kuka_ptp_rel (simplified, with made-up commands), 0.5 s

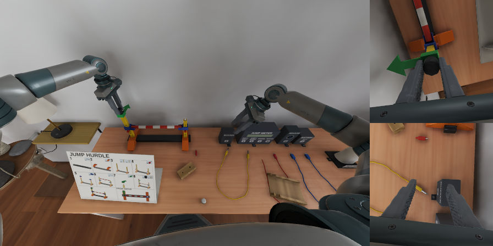R joints 45 68 -48 109 -90 77 -43, 540 -368 243, 9 37 -93, 97 -24 0, 61. L joints 91 37 -95 76 -89 86 -68, 721 287 302, 0 1 -100, -96 29 0, 30. Torso joints 828. Base. Head -9 48. Camera 134 -13 791, 66 -10 -75, -15 -99 0

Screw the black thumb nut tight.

L: PTP_REL {A1 -0.69, A2 0.31, A3 1.26, A4 0.30, A5 -0.70, A6 0.49, A7 -57.60}
L: GRIP(0.0)
